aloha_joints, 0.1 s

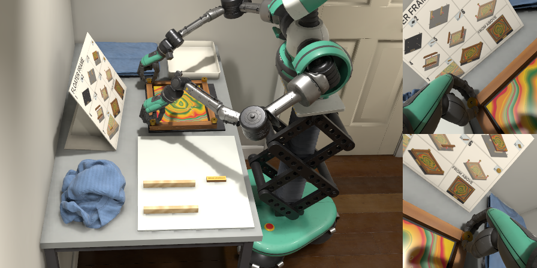R joints 78 52 -84 90 48 -56 57, 614 -245 48, -1 1 -100, 100 -10 -1, 17, tips 15 31 125, 24 62 126, 6 65 125, -10 40 60, -21 40 55. L joints 67 26 -69 83 36 -66 46, 615 47 48, 0 0 -100, -98 18 0, 17, tips 17 -30 124, 24 -61 125, 7 -63 125, -10 -40 62, -21 -39 56. Torso joints 235. Base. Camera 716 1655 1300, -14 -76 -63, -99 13 7
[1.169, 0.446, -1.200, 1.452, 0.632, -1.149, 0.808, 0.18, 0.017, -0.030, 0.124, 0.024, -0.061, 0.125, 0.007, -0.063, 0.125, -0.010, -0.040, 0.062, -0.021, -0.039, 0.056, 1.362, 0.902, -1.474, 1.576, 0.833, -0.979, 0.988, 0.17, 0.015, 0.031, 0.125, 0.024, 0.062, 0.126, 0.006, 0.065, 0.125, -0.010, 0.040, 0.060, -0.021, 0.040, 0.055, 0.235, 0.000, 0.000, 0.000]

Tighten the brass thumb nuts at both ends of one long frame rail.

[1.186, 0.494, -1.188, 1.393, 0.947, -0.972, 0.274, 0.02, 0.016, -0.042, 0.121, 0.023, -0.055, 0.123, 0.006, -0.055, 0.122, -0.010, -0.040, 0.060, -0.020, -0.039, 0.054, 1.343, 0.798, -1.442, 1.549, 0.684, -1.273, 1.396, 0.02, 0.017, 0.046, 0.121, 0.022, 0.054, 0.123, 0.006, 0.056, 0.122, -0.010, 0.040, 0.058, -0.021, 0.040, 0.053, 0.235, 0.000, 0.000, 0.000]
